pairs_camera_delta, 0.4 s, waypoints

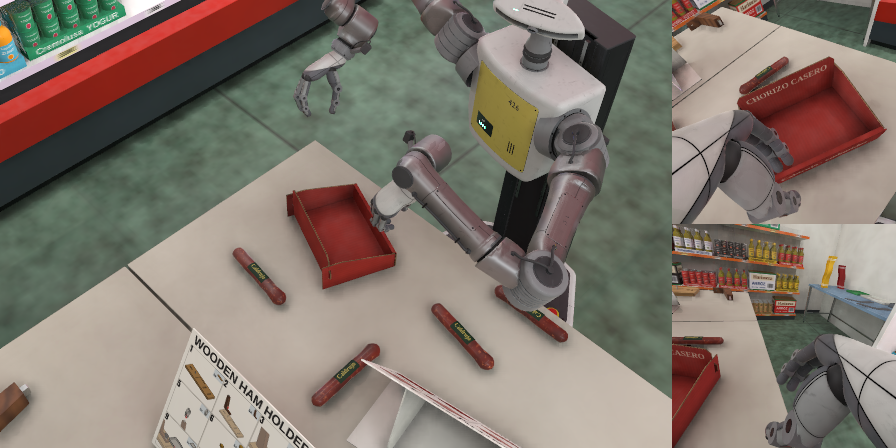R -41 -293 2018, 1 93 37, -98 8 -19, 47, tips 13 19 134, 25 83 136, 7 83 135, -11 83 131. L 135 -28 1838, 21 34 92, 86 -51 0, 31, tips 15 -27 134, 25 -74 136, 7 -74 135, -11 -75 131. Base. Camera 1512, 0 -65 -76

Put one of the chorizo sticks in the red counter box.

R: position x=+1 y=+0 z=-1 rotation rx=-0.1 ry=+0.1 rz=-0.1 grip=+1 thumb thumb_x=+0 thumb_y=+0 thumb_z=+1 index index_x=+0 index_y=+0 index_z=+0 | L: position x=+121 y=+50 z=-64 rotation rx=+3.0 ry=-18.4 rz=+2.2 grip=+15 thumb thumb_x=-1 thumb_y=+7 thumb_z=+0 index index_x=+0 index_y=-8 index_z=+0 middle middle_x=+0 middle_y=-7 middle_z=+0 ring ring_x=+0 ring_y=-8 ring_z=+0 | base forward=+0 left=+0 turn_left=+0.0
